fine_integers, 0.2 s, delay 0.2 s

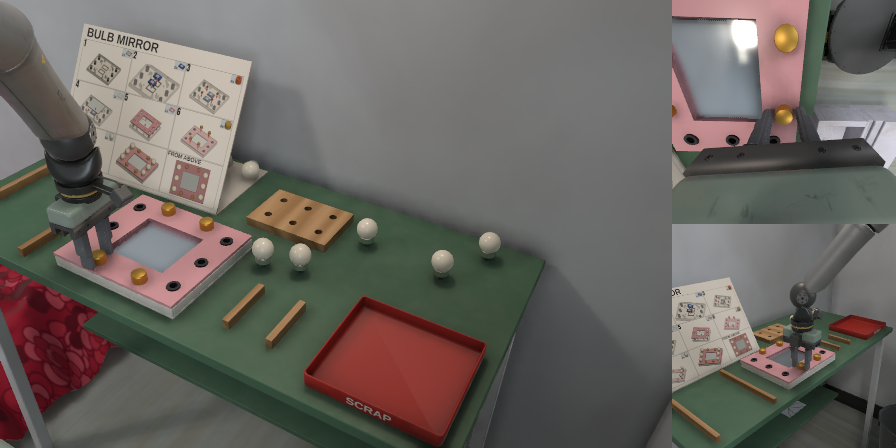R 448 187 47, 0 0 -100, -99 -11 0, 35. Base. Camera -82 -535 702, 72 37 -58, 48 -88 3
44813,18652,4670,23406,-20944,-12,3467,0,0,0

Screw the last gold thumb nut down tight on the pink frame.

44844,18622,4658,26992,-16037,-14,1167,-4,2,0
